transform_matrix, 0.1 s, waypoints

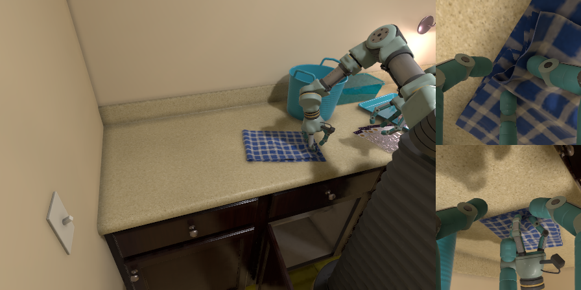R 351 7 151, 27 32 -91, -37 90 21, 47, tips 0 -31 147, 27 16 147, -27 16 147. L 460 195 22, -7 -29 -96, -72 67 -15, 37, tips 0 29 145, 23 -13 144, -22 -13 144. Camera -286 857 674, 77 -23 -59, -28 -96 1
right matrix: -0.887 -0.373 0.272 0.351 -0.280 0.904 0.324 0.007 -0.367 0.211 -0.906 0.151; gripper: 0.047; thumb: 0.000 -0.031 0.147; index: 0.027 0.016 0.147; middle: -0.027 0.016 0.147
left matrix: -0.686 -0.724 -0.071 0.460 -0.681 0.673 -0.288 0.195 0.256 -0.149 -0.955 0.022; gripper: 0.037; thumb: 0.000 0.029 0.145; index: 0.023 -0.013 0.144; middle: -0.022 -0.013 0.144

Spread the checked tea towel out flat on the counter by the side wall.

right matrix: -0.894 -0.362 0.265 0.351 -0.274 0.909 0.315 0.007 -0.355 0.209 -0.911 0.151; thumb: 0.000 -0.031 0.146; index: 0.028 0.015 0.147; middle: -0.028 0.015 0.147
left matrix: -0.685 -0.724 -0.074 0.458 -0.680 0.673 -0.292 0.197 0.262 -0.150 -0.953 0.023; gripper: 0.026; thumb: 0.000 0.023 0.144; index: 0.018 -0.010 0.143; middle: -0.016 -0.010 0.143
